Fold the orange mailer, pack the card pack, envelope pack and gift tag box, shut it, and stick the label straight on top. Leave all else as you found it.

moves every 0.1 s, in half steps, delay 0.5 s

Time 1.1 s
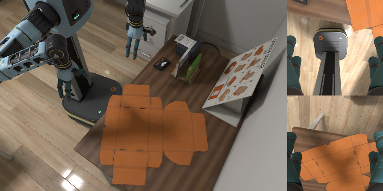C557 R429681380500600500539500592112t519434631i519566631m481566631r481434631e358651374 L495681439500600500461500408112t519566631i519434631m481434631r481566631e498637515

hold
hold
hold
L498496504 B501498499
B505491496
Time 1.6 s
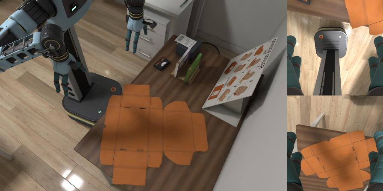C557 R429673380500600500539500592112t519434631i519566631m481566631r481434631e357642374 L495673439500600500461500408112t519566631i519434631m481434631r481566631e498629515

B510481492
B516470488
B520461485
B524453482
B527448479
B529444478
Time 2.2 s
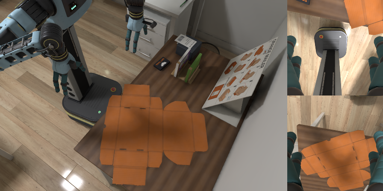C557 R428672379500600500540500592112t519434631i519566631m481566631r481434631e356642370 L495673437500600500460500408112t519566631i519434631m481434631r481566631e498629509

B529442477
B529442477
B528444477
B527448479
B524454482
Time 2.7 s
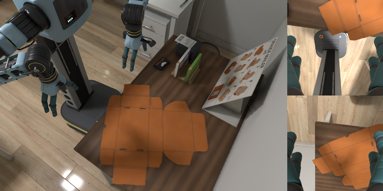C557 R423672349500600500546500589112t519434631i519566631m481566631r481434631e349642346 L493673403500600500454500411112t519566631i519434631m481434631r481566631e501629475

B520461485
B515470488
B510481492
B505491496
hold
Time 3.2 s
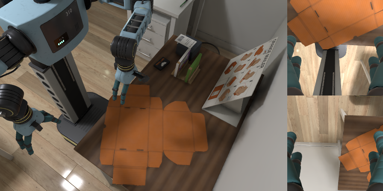C557 R412673315500600501553500585112t519434631i519566631m481566631r481434631e339642318 L486673363500600500447500415112t519566631i519434631m481434631r481566631e501629435

hold
hold
hold
hold
hold
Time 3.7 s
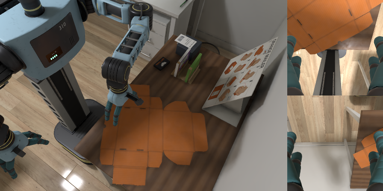C557 R407672302500600500555500583112t519434631i519566631m481566631r481434631e335642309 L483673347500600500445500417112t519566631i519434631m481434631r481566631e500629423

hold
hold
L498500504
L494502498498500504500
L486506493493500512500
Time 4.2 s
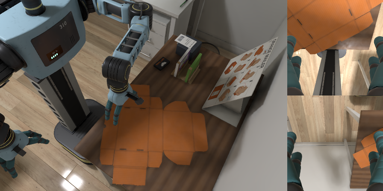C557 R407673302500600500555500583112t519434631i519566631m481566631r481434631e335642309 L483673348500600500445500417112t519566631i519434631m481434631r481566631e500629422

L473510486486500525500e509516511
L459512479476498538500e513522515
L446508471469496550500e518530527
L435502462462492563500e520542533
L433486452453484575500e523552539
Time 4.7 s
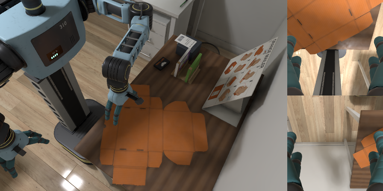C557 R407672302500600500555500583112t519434631i519566631m481566631r481434631e335642309 L483673348499600500445499417112t519566631i519434631m481434631r481566631e500629422

L436466444448474586500e523560547
L446438441442464598500e524564557
L462408442441454610500e522566565
L476372447444442624500e516574567
L495340460453434639500e513570569
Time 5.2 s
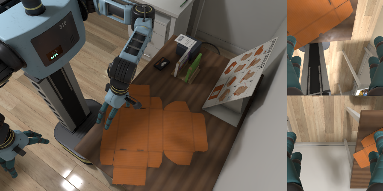C557 R407672302500600500555500583112t519434631i519566631m481566631r481434631e335642309 L473675341470594482452468418112t519566631i519434631m481434631r481566631e503636427

L518326475468430652500e506568564
L551338491487430663500e502562562
L584380500509430668500e496564558
L615444510531430666500e492564561
L638522521551426659500e488564563
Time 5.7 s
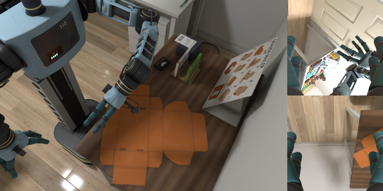C557 R407672302500600500555500583112t519434631i519566631m481566631r481434631e335642309 L462658328432541439514426435112t519566631i519434631m481434631r481566631e507648439

L651598538569422642500e487560569
L651662564586422621500e485552573
L631704598601426598500e485540575
L595724634611438579500e485528577
L551722667617452566500e483522573
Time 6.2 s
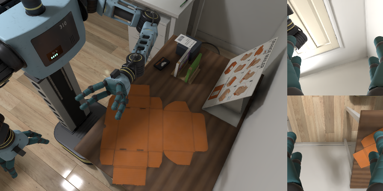C557 R407672302500600500555500583112t519434631i519566631m481566631r481434631e335642309 L476631325467477408594492468112t519566631i519434631m481434631r481566631e507658451

L509706694620466558500e485514569
L476676710618480552500e484510563
L454640717613492547500e486504557
L446604714605502541500e487500551
L443570704597510536500e489498543
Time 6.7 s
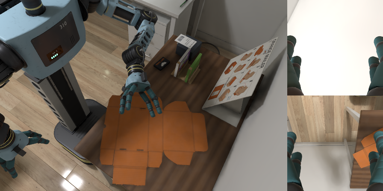C557 R407672302500600500555500583112t519434631i519566631m481566631r481434631e335642309 L504665341518533407572560536112t519566631i519434631m481434631r481566631e504666467

L448542688586514530500e490498535
L455520665574516525500e490498529
L463506639562516522500e493496522
L469498610549514519500e495498516
L479496580537512514500e497500508
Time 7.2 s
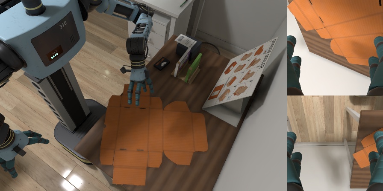C557 R407672302500600500555500583112t519434631i519566631m481566631r481434631e335642309 L499698383505591458548534581112t519566631i519434631m481434631r481566631e501667481

L487496551
hold
L497498512506502502500
hold
hold
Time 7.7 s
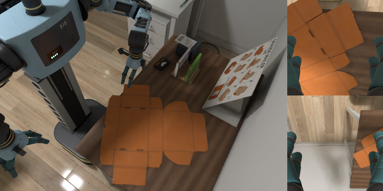C557 R407672302500600500555500583112t519434631i519566631m481566631r481434631e336642309 L490702413488599501553505584112t519566631i519434631m481434631r481566631e499667486

hold
hold
hold
hold
L498498504
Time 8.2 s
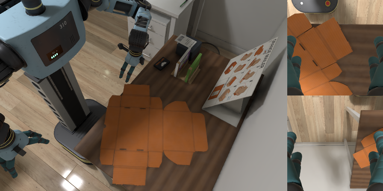C557 R407672302500600500555500583112t519434631i519566631m481566631r481434631e335642309 L489702418486599509556500583112t519566631i519434631m481434631r481566631e499667487

hold
hold
L498500502
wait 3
R500502498500502498500
R501506492504504496500
R505512482505508492500e498518504
R508518471509514485500e497530508
R514528463513518479500e497542512
R521540455514520475500e499554514
R529554448518522471500e505566516
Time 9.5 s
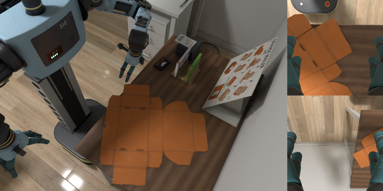C557 R408673302501600501556499583112t519434631i519566631m481566631r481434631e335642310 L489702418486598510556500583112t519566631i519434631m481434631r481566631e499667487

R540568445520522467500e515578515
R557582448522522464500e527588514
R577596457524518462500e545596511
R602608471522512464500e565602508
R630614489520504465500e586602504
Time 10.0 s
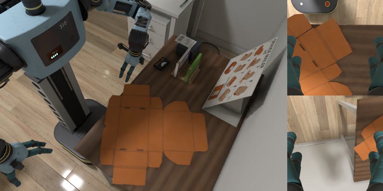C557 R411679294514599509564484575112t519434631i519566631m481566631r481434631e335651312 L489702418486599510556500583112t519566631i519434631m481434631r481566631e499666487

R659612510516496467500e608594501
R684604532510488469500
R706590555502478474500
R715574574492470476500e652542490
R716552586483464481500e656518490
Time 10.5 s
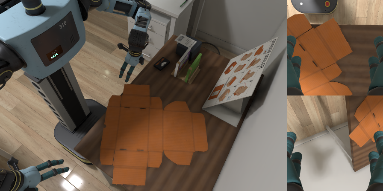C557 R428698286538589523565456563112t519434631i519566631m481566631r481434631e344669313 L489702418486599510556500583112t519566631i519434631m481434631r481566631e499667487

R707534593473462484500e654496490
R690516590465460486500e650478492
R670502581457460487500e638462495
R649492564453462489500e626452498
R626484550451464489500e610446501
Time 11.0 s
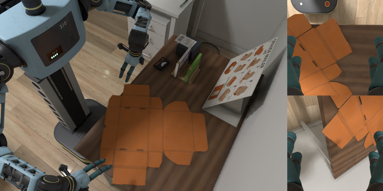C557 R468717296548581533546445570112t519434631i519566631m481566631r481434631e373681312 L489702418486599510556500583112t519566631i519434631m481434631r481566631e499667487

R604478533451470491500e594446504
R584476521455474491500e576450505
R563476510463480492500e558456504
R542480505474486496500e542468505
R524486502482492497500e524478502
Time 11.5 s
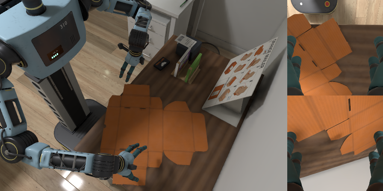C557 R502719311546586524520464591112t519434631i519566631m481566631r481434631e401674311 L489702418486599510556500583112t519566631i519434631m481434631r481566631e499667487

hold
hold
hold
R498498500
hold
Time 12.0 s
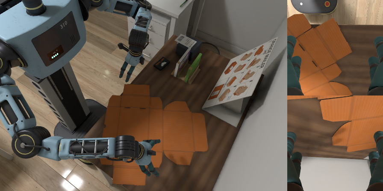C557 R515715313547588510506486599112t519434631i519566631m481566631r481434631e412666312 L489702418486598510556500583112t519566631i519434631m481434631r481566631e499666487

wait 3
R496498502
hold
hold
R496498500
hold
hold
R498508500t500503500i500497500m500497500r500503500 L511510491495492490500t500497500i500504500m500504500r500497500e502492504
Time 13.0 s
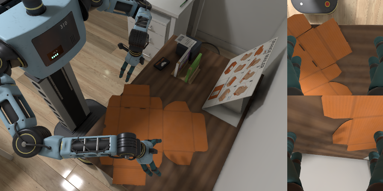C557 R515714313547588508505488599112t519434631i519566631m481566631r481434631e412665311 L489702418486598510556500583112t519566631i519434631m481434631r481566631e499667487

R498518500t500512500i500488500m500488500r500512500 L527522482491484483500t500488500i500512500m500512500r500488500e505484508
R498526502t500512500 L540532475486476475500t500488500i500512500m500512500r500488500e503486510
R498528502t500511500i500489500m500489500r500511500 L544534473484474473500t500489500i500511500m500511500r500489500
R498528502t500511500i500489500m500489500r500510500 L546536473484474471500t500489500i500511500m500511500r500489500
R498528500t500511500i500489500m500489500r500511500 L544536471484474471500t500489500i500511500m500511500r500489500
R498530500t500511500i500489500m500489500r500511500 L544536471484474471500t500489500i500511500m500511500r500489500
R498530500t500511500i500489500m500489500r500510500 L544536469482474471500t500489500i500511500m500511500r500489500
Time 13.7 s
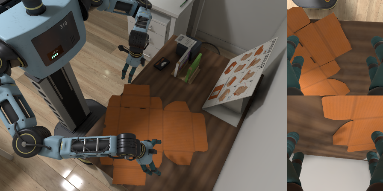C557 R515717313547588508505488599097t519444631i519557632m481557632r481443632e412666312 L493704416492600505550499587097t519556631i519443631m481443631r481557632e499665488

R500528500t500510500i500489500m500489500r500511500 L546536471482474469500t500490500i500511500m500511500r500489500
R500526500t500504500i500491500m500491500r500509500 L546538471482472469500t500496500i500504500m500504500r500491500
R500526502t500504500i500496500m500496500r500504500 L544538471484472469500t500496500i500505500m500505500r500496500
R500524502t500501499 L544536469484474469500t500497499i500503499m500503499r500497499
R500524500t500506499i500494499m500494499r500506499 L544538471484474471500t500491498i500513498m500513498r500489498e485534483
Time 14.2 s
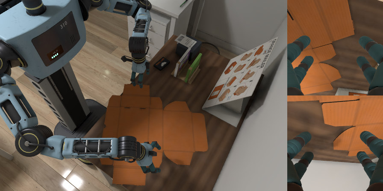C557 R515723313547588508505488599066t519460631i519542632m481542632r481458632e413668313 L503712410511599495533501594066t519540631i519458631m481458631r481542632e498667488

R500522500t500501500i500499500m500499500r500501500 L542540471484476473500t500497499i500505499m500505499r500495499
R500524500i500499500m500499500r500502500 L538546475486478475500t500502500i500500501m500500501r500501500
R502522502i500501500m500501500 L533554480489482479500t500504501i500496501m500496501
R502522500t500499500 L527564486491488485500t500503501
R500522500 L518570493
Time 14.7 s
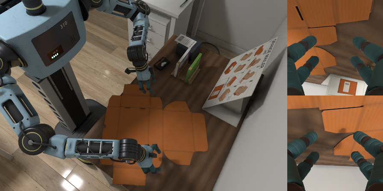C557 R516728313547588508505488599051t519467631i519534631m481534631r481465631e414670315 L513720403532594489516506599048t519531631i519467631m481467631r481532631e496671486

R498516500 L510554497
R498508502
hold
hold
hold
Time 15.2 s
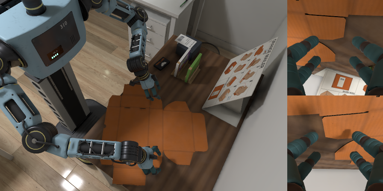C557 R517733313547588508505488599049t519467631i519533631m481533631r481467631e415671317 L520731399545588487505512599049t519533631i519468631m481468631r481533631e493677483

hold
hold
hold
L498498498
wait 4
R496502500 L498502500
R496504502 L496504500
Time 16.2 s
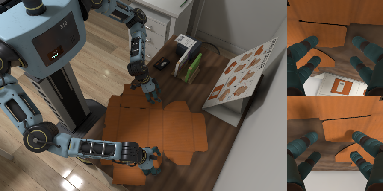C557 R517735313547588508505488599050t519467631i519533631m481533631r481467631e416671318 L521735399546588487505512599049t519533631i519467631m481467631r481533631e492678483

R494508502 L496508500
R494508502 L494508498
R494508502 L494510498
R494508502 L494510498
R494508502 L494510498
R498498500 L498498500
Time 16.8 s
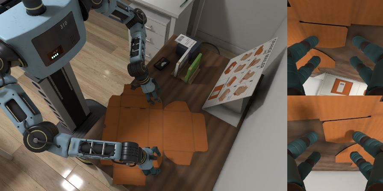C557 R516735313547588508505488599050t519467631i519533631m481533631r481467631e416671318 L521735399546588487505512599049t519533631i519467631m481467631r481533631e492679482

R500496500
hold
Lt501500500
hold
hold
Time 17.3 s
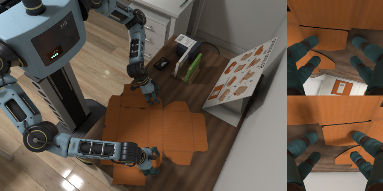C557 R516736313547588508505488599050t518467631i519533631m481533631r481467631e415672318 L520736399546588487505512599049t518533631i519467631m481467631r481533631e492679482

B496500500
B483500500
B467499499
L490498507 B456498498
R486496507502500498500 B455498498
Lt500502500 B462499499
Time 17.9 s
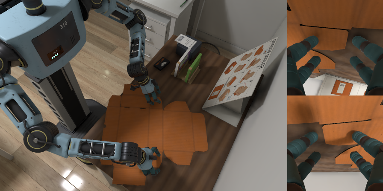C557 R516736313547588508505488599050t519467631i519533631m481533631r481467631e415672318 L520736399546588487505512599049t519533631i519467631m481467631r481533631e491679482

B477500500
hold
Lt500499500
Lt500499500
hold
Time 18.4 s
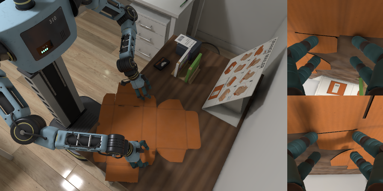C557 R499735323548587508505488599050t518467631i519533631m481533631r481467631e397672329 L503736408546588486506513599049t519533631i519467631m481467631r481533631e475679492

Rt500497501
Rt500497501
Rt500497501
hold
Rt501497500
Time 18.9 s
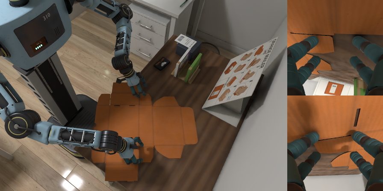C557 R497736324547588508506488599047t518469630i519533631m481533631r481467631e396672330 L502736410545588487506512599050t519533631i519467631m481467631r481533631e473679493

Rt501496500
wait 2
R509500491500496500500 L499500490500498500500
R521502483500494500500 L501500478500494500500t500501500
R526504476500492500500t500496501 L502500470
R521506477 L502500470500494498500
R497506484500504500500 L504500474500498498500
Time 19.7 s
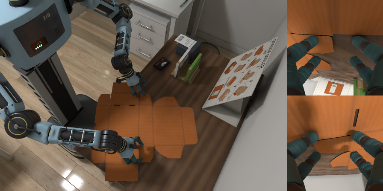C557 R497736325548587508505488599049t519468631i519533631m481533631r481467631e396672330 L501736410546588486506512599049t519533631i519467631m481467631r481533631e473679493

R470506494500512500500t500497500 L504502476500504498500
R442506500500522500500 L507502482500512498500t499499501
R424506507500528500500 L505502486500520500500
R415504512500530500500 L507502491500526500500
R413504518502532500500t501499500 L508502495498530500500
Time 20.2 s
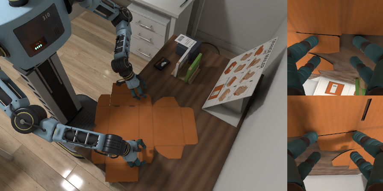C557 R501736321547588510502488599050t519467631i519533631m481533631r481467631e402669334 L502736405546588488502512599050t519534631i519467631m481467631r481533631e473681488

R415504520502532500500t501500501 L510502497498532500500t501499500
R415504522502532500500 L508502497498534500500
R417504523502530500500t501501500 L508502495498536498500
R417504525504530500500t501501500 L506502494498536498500
R417504525504530500500 L503502492498536500500t500501500
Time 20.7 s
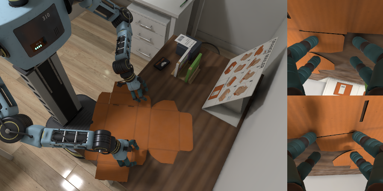C557 R488736321548588500520489597052t518465631i519533631m481533631r481467631e386674325 L503736402545588483515511598049t518533632i519467631m481467631r481533631e474680488

R418504527502530500500 L503502490500534500500
R420506529502530500500 L501502488500534500500
R424506531502530500500 L499502488498534500500t500501500
R443504524 L497500490498526500500
R467504514
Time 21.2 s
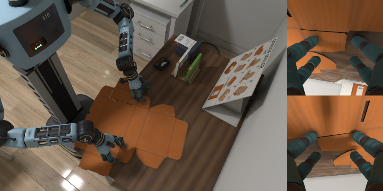C557 R472736325548587490540489591050t519467631i519533631m481533631r481467631e370676321 L504736401539588472538512592048t519532631i519467631m481467631r481533631e476677491

Rt500499500
L500502500
hold
Rt501498500
R500496498 L500498500500498500500
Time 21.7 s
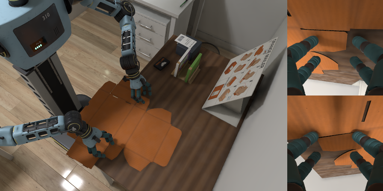C557 R459736330546587482554488583049t519468631i519533631m481533631r481467631e361677321 L504736399533588465555512583050t519533631i519467631m481467631r481533631e477675492

R507484488502496500500 L502494500500492500500
R516480473500492500500t501498500 L506488500500488500500
R527484458500488500500 L506482500500486498500
R527492460500488500500t499500500 L504484500500488498500
R518498473t499501500
R509498487
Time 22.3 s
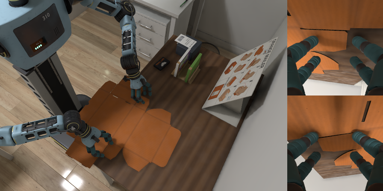C557 R459736329545588483554488583050t519467631i519533631m481533631r481467631e360677320 L505736399533588466554512583049t519533631i519467631m481467631r481533631e477675492

L500498502
hold
hold
hold
R498498500500498500500
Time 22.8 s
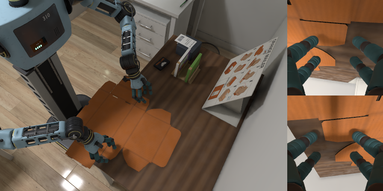C557 R464734323546588486549488586050t518467631i519533631m481533631r481467631e363675319 L506734398536588468549512587050t519533631i519467631m481467631r481533631e477675491

R496504502 L496502500
R492510507 L490508501
R487516513 L484514501
R483514519500502500500 L478514501
R478510528500506500500 L484512503500506500500
R472506538500514500500 L498506502500514500500
R474502538500516500500 L508502503500516500500
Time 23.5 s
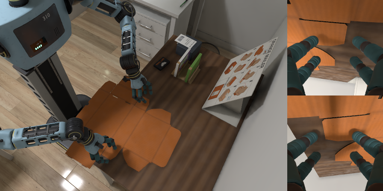C557 R463734323546588487548488587050t518467631i519533631m481533631r481467631e363675319 L506734398536588468548512587050t519533631i519467631m481467631r481533631e477675491

R482500527 L508500503498512500500
hold
L502500500
R498500502500502500500 L500500500500502500500
hold
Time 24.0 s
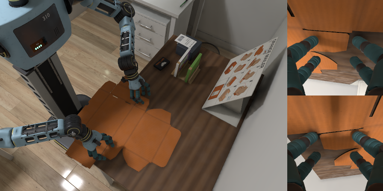C557 R459736328545588484553488584050t518467631i519533631m481533631r481467631e360677320 L504736398534588466553511584049t519533631i519467631m481467631r481533631e477675492

hold
Rt501500501
R500496500 L500498502498500502500
R500478494500496500500 L512488505492496507500
R497458492500492500500t501500500 L525476510485494513500
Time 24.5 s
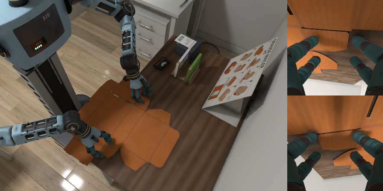C557 R458736330545588483555488582050t518467631i519533631m481533631r481467631e360678321 L504736399533588465555512582049t519533631i519467631m481467631r481533631e477675493

R483460519498492502500e493480484 L529474510477494520500
R464474561498494506500t500500499 L527480508470498524500
R450492591497498508500 L522490507466502528500
R443498606497500510500t499500500 L522494505462502531500
R441502612497500512500 L522494503462502531500
R441502612497500512500 L522496503462502531500
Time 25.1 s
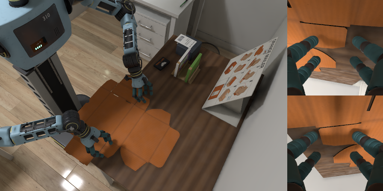C557 R458732330545588484553488584050t519467632i519533631m481533631r481467631e359675319 L507734399529587460553520583049t519533631i519467631m481467631r481533631e478673496

R441502612497500512500 L522496503462502529500
R439504612497500510500 L522496503462502529500
R439502612497500510500 L520496503462502529500
R443506608499500510500 L520496503462502529500
R459520577499500508500 L514496501471502520500
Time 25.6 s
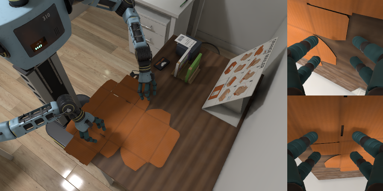C557 R447731349539590482553494585050t518467631i519533631m481533631r481467631e359679322 L511732400511579440546550573050t519533631i519467631m481467631r481533631e477669501

R477536544
R489550517
R494552504 L496498496
R496538500 L485498481e507496491
L473498462502500498500
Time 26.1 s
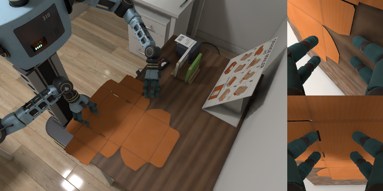C557 R436733371533592480553499585050t518467631i519533631m481533631r481467631e362687329 L515732400496562422535574557050t519533631i519467631m481467631r481533631e475673501

R498508500 L465498448504500498500
R498500500 L462498444504500498500
R498484500 L471498458504500498500
R500466498
R512456493
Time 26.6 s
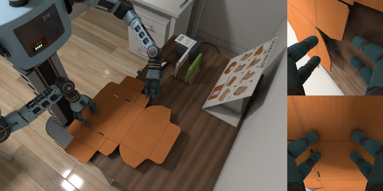C557 R435741373532593480553500585050t518467631i519533631m481533631r481467631e361689332 L514732397495560420534576555050t519533631i519467631m481467631r481533631e475673500

R529456486502500502500
R562464470502500504500
R589474454505500508500
R609482445505500508500 Lt500499500
R609490445505500508500
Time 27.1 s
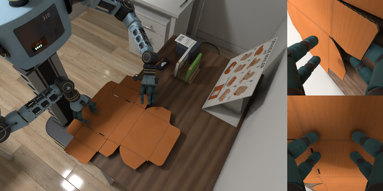C557 R435737372532593480553500585050t518467631i519533631m481533631r481467631e362688331 L509732390495562421535575556050t519533631i519467631m481467631r481533631e476674496

R585504456
R554518472502500502500
R525530486
R510536493 L496496498502500498500
R500528498 L491488491514500493500
